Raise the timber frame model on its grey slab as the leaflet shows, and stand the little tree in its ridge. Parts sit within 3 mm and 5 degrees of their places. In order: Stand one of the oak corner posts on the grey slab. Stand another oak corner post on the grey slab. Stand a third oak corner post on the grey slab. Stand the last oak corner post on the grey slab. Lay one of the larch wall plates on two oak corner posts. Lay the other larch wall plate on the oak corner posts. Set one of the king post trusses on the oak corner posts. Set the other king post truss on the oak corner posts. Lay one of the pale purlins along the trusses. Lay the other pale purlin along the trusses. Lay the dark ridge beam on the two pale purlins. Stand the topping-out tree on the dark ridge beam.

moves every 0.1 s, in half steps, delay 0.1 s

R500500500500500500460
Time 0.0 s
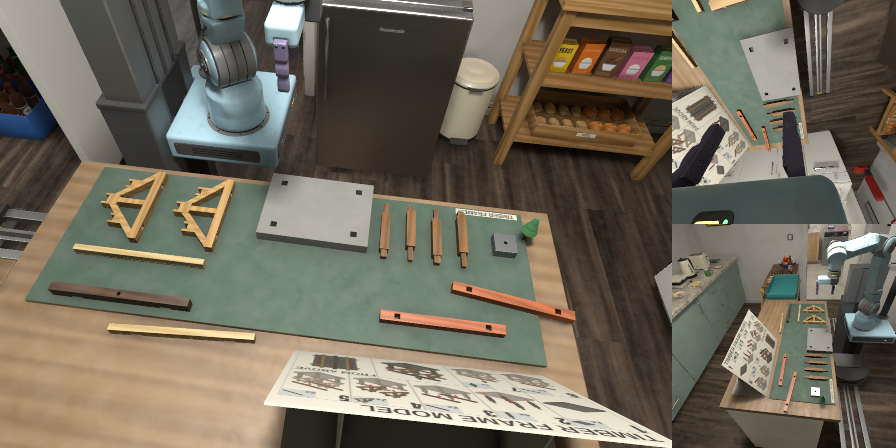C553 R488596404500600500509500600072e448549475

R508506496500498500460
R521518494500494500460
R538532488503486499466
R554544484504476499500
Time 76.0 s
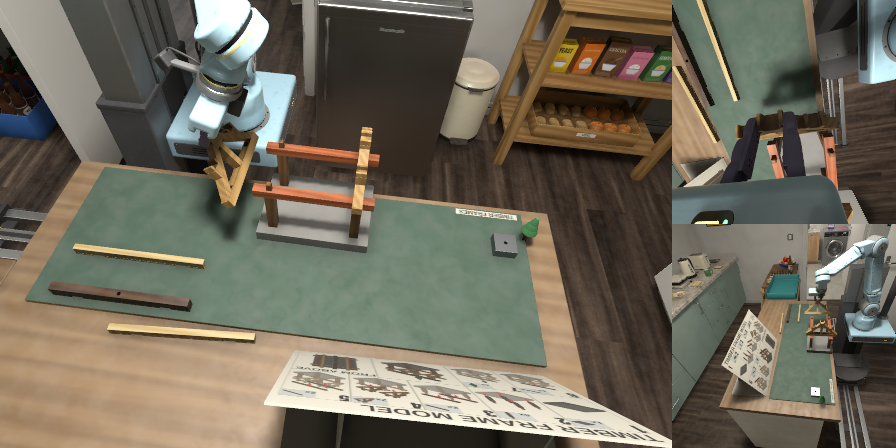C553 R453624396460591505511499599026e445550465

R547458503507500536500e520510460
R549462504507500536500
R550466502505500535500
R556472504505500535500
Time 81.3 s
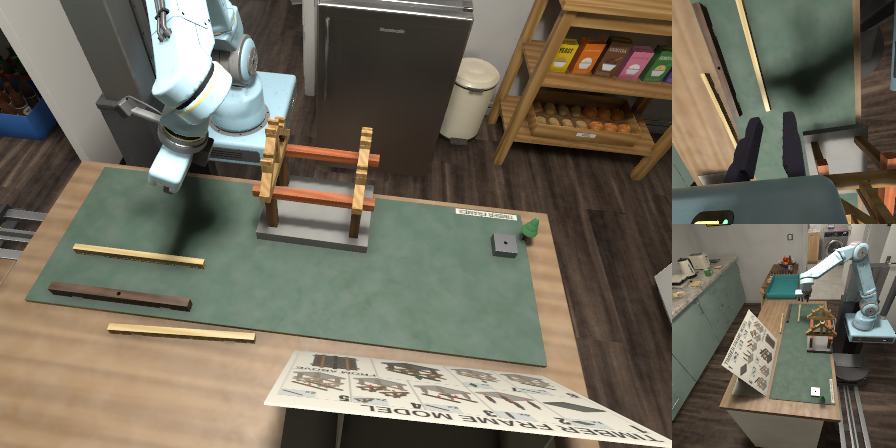C553 R436637373471596504510499600024e433558444

R436578472495500471500
R441580476496498475500
R446582478497498478500e434534463
R453584482498500482500e437538462
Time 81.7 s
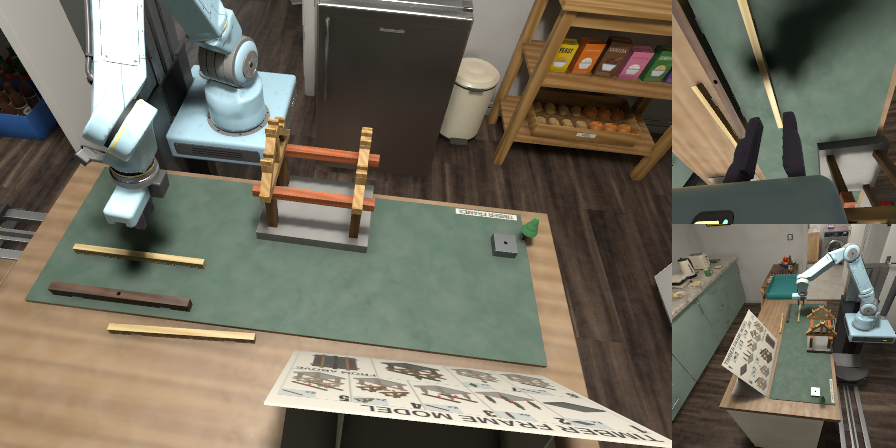C553 R423654367491600501509500600024e420564436

R461580485498500487500
R480560491
R492538497499500497500
R500520500
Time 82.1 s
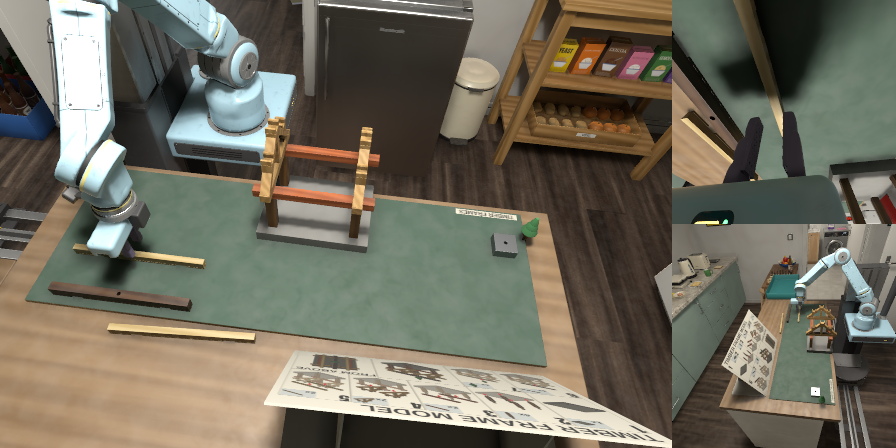C553 R416669364500600500509500600024e413570430

hold
hold
R500500500
hold
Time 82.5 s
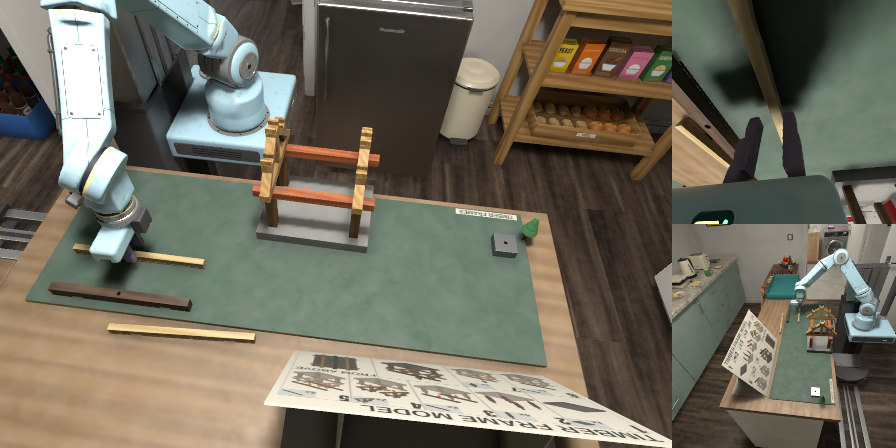C553 R416671364500600500509500600024e413571429

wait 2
R500510500
R498522499501500498500
R499530497
R499528496500500500476
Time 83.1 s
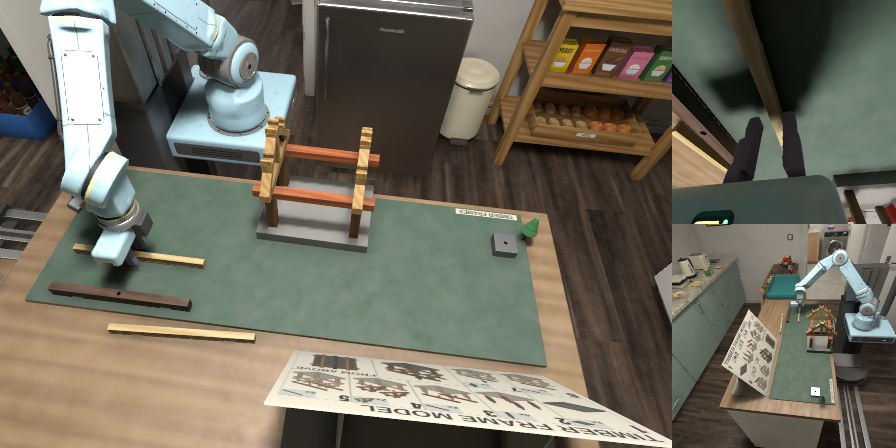C553 R416675364501600500509500600024e412573427

R499518496
hold
hold
R501500498
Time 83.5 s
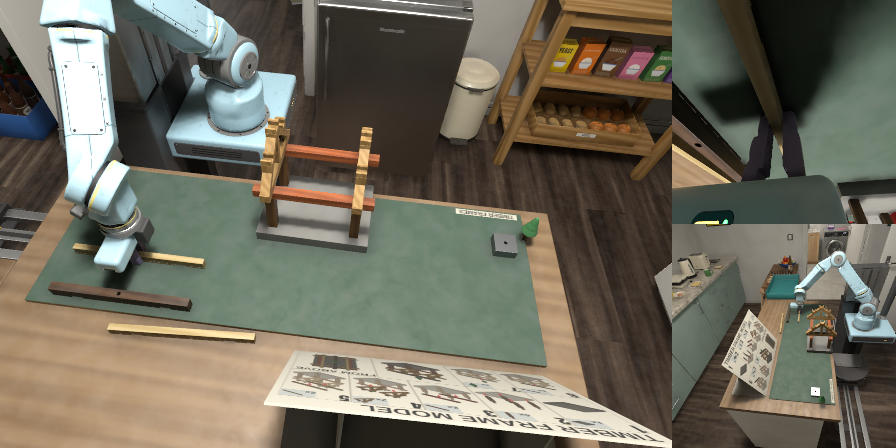C553 R416677364501600500509500600011e411574426

hold
hold
hold
R500484500
R504464501
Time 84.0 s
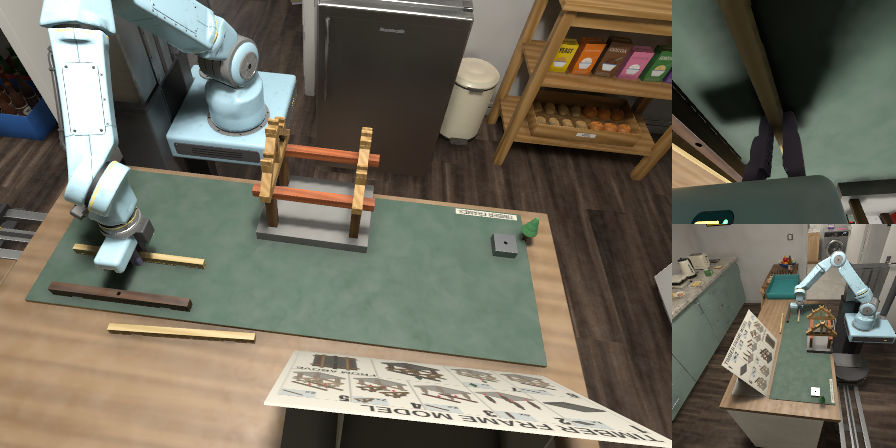C553 R416677363501600500509500600011e411574426

R519448500
R535436497
R556428498
R567424502
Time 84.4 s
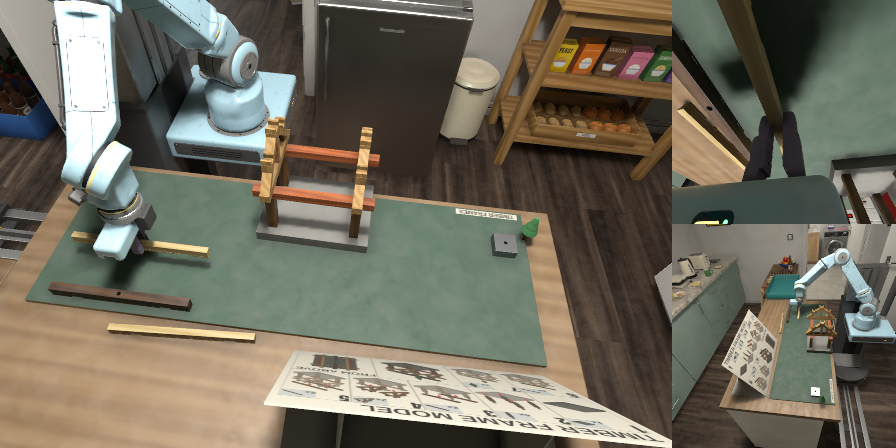C553 R423663363500600500509500600011e417568431

R577422505
R577426509e535474529
R578428512
R579428516
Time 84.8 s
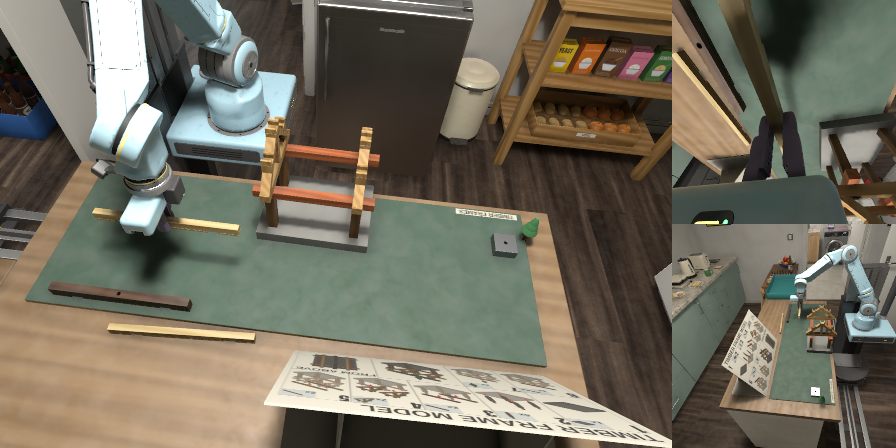C553 R440646365500600500509500600011e426562438

R580430521
R580432525500502500500
R581436529
R582436532
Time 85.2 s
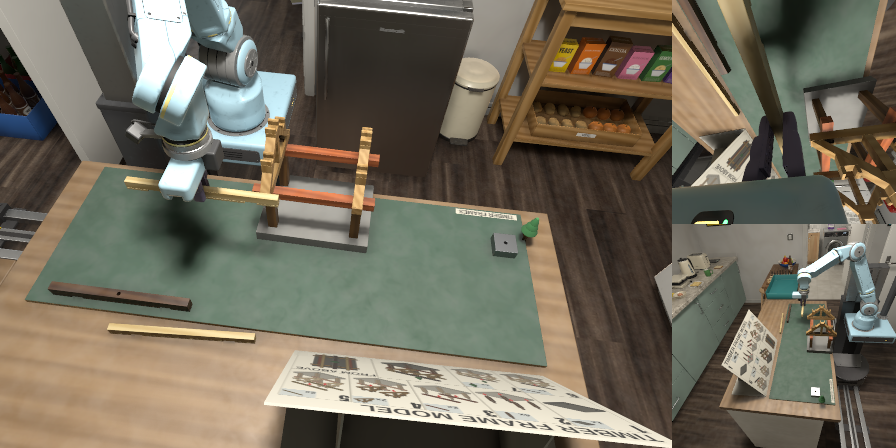C553 R457631371500600499510501599011e434557445

R580442538
R580446544503500499500
R581450548
R581454553
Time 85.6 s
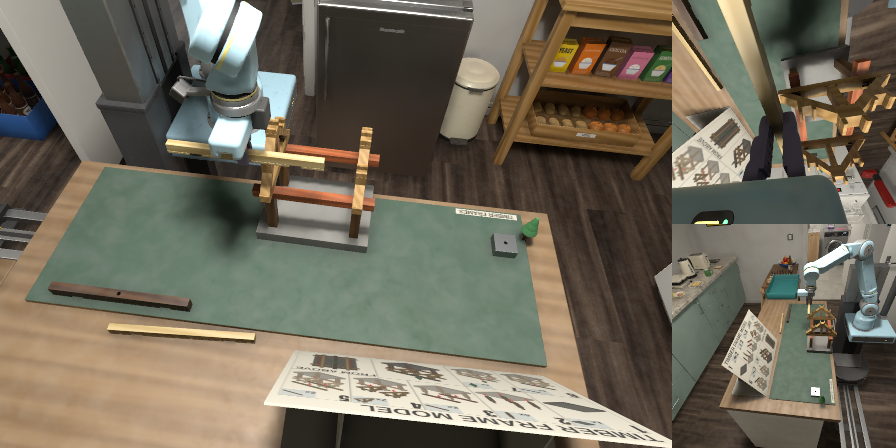C553 R472620379500600500510500599011e439554451

R579464560500502500500
R576474568
R574490574
R568508574
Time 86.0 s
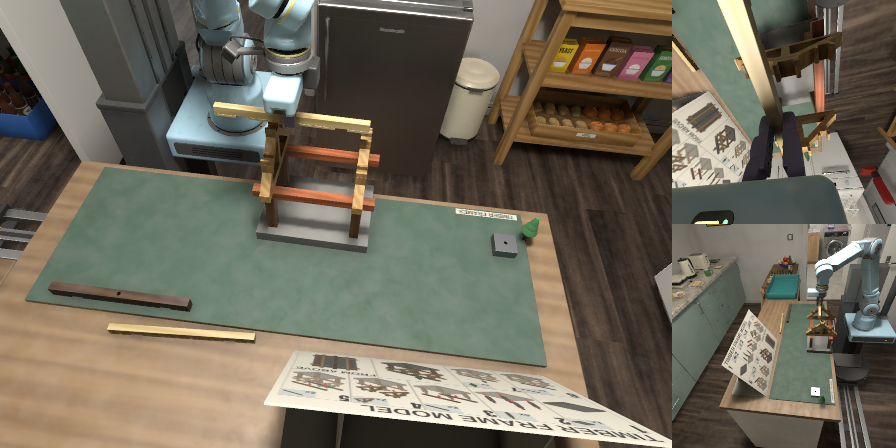C553 R492613395500600500511500599011e446551461

R551534562
R535554546e503500505
R517552525
R504538508
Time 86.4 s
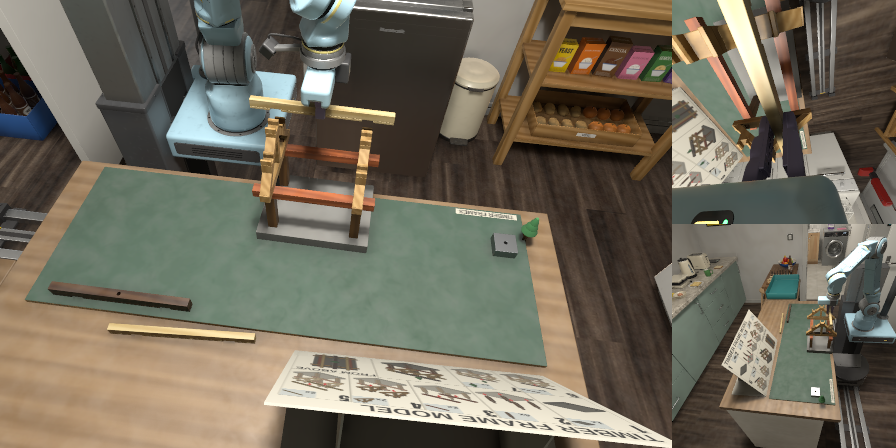C553 R499623405500600500511500599011e447551464

R502518501
R501508498
hold
hold
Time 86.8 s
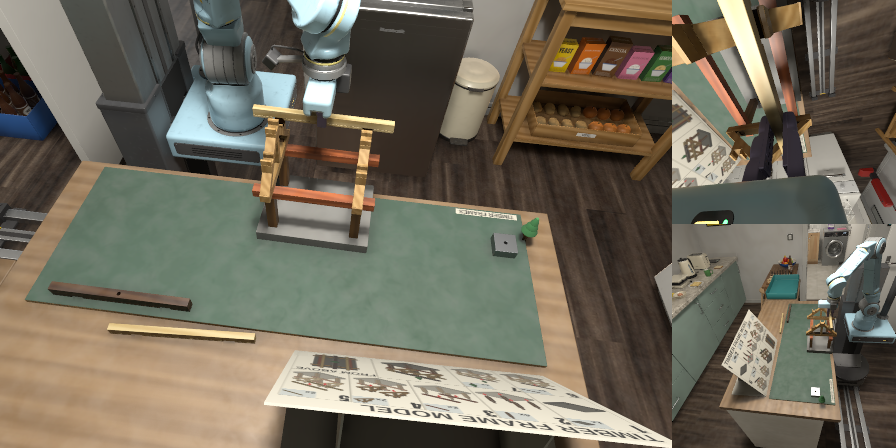C553 R500625405500600500511500599011e447551463

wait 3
R500502500
R499504502499500502500
R499506502
R500508500
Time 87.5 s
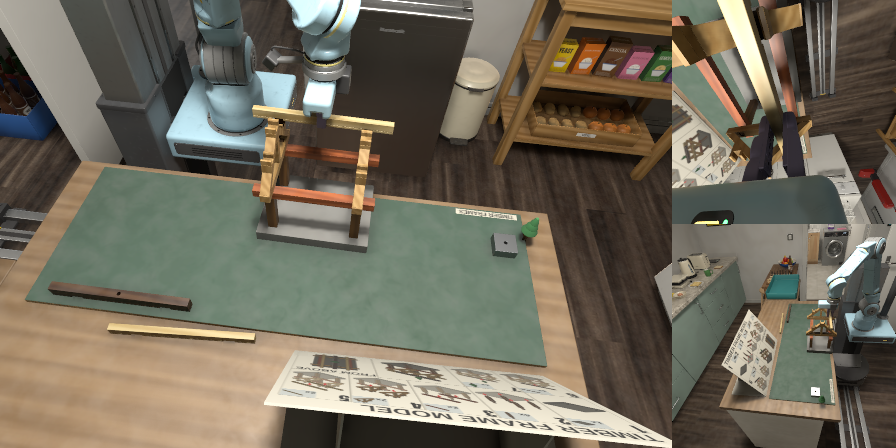C553 R500626406499600500511501599011e447551463

R499508497
R498506499
R500506500
R500508500
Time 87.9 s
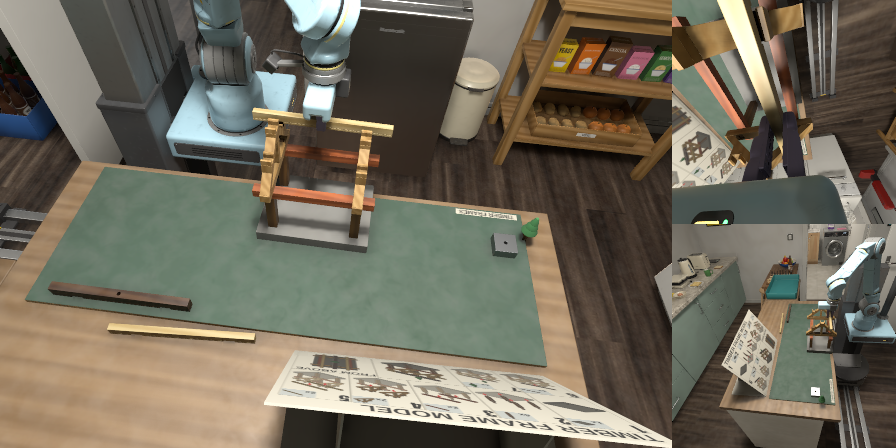C553 R499628405499600500511501599011e447551462

R500510500
R500510500
R500510500
R500510500
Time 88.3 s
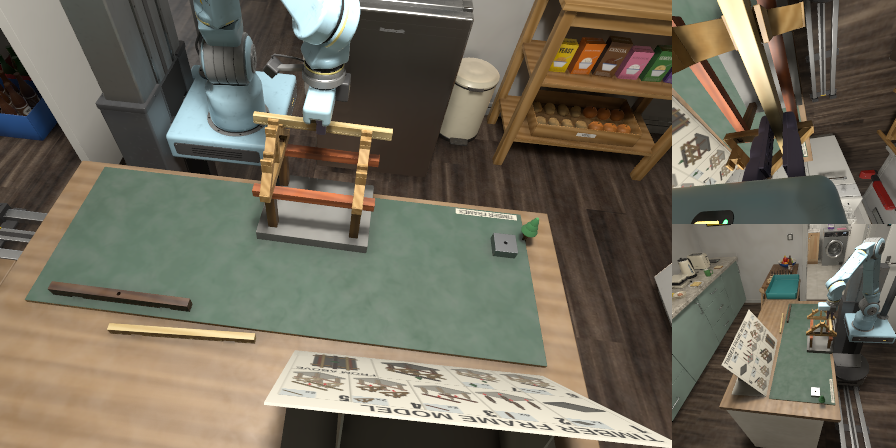C553 R499630405499600500511500599011e447551461

R500508500
hold
hold
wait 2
R499500502500500500513
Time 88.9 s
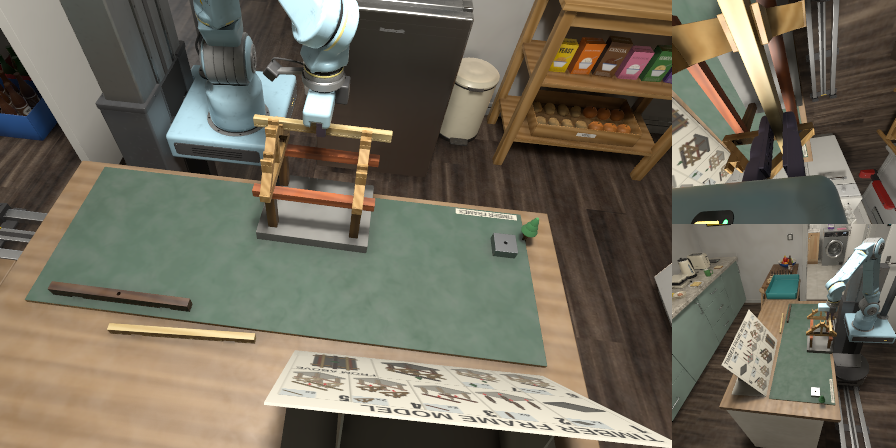C553 R499631405500600500511501599011e447551461

hold
R501500503
R501496504
R501484504
